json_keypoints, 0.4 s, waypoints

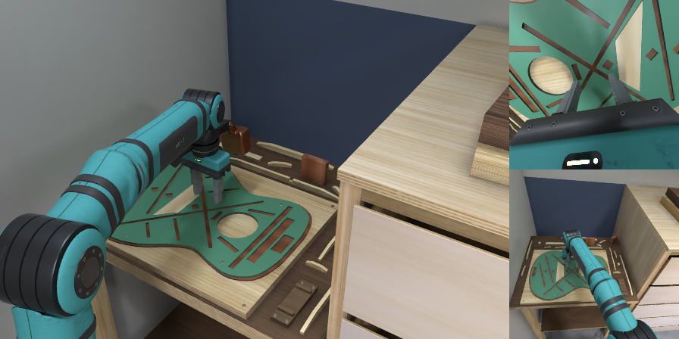R 713 -29 46, 0 0 -100, 36 93 0, 52. Camera -284 -397 822, 80 20 -56, 23 -97 -2
{"arm": {"points": [713.3, -30.0, 165.5, 700.2, -63.0, 45.4, 726.1, 4.0, 45.7]}}

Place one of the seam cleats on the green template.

{"arm": {"points": [683.9, -191.0, 167.2, 675.6, -211.5, 47.2, 693.3, -170.4, 47.3]}}
